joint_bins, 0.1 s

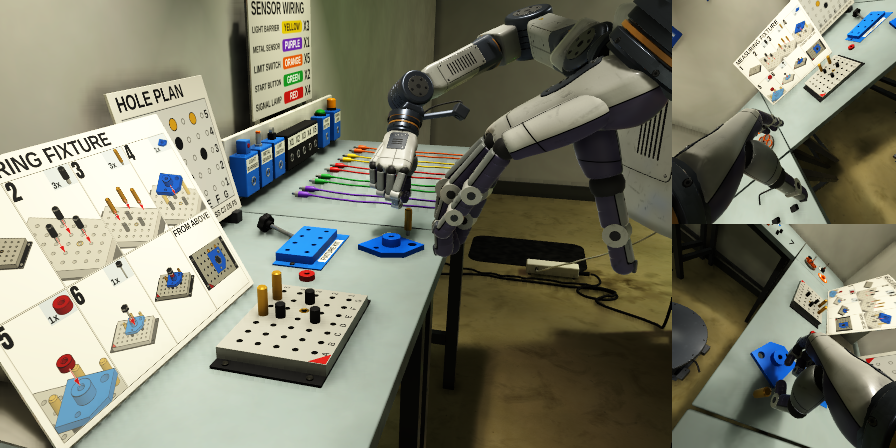R joints 35 98 -53 123 117 -44 -54, 368 -337 65, 1 0 -100, 42 91 0, 13, tips 17 27 107, 17 67 108, 6 43 74, -10 40 66, -21 39 60. L joints 45 102 -26 128 107 -63 4, 397 338 252, 0 0 -100, -87 50 0, 96, tips 15 12 123, 21 -106 124, 4 -106 125, -13 -107 122, -28 -104 102. Torso joints 680. Base. Camera 574 743 415, -7 -94 -33, -100 8 -1

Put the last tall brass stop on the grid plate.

129 132 125 127 135 127 118 35 128 128 128 128 128 128 128 128 128 128 128 128 128 128 128 128 128 128 128 128 128 128 255 128 128 128 128 128 128 128 128 128 128 128 128 128 128 128 128 128 128 128
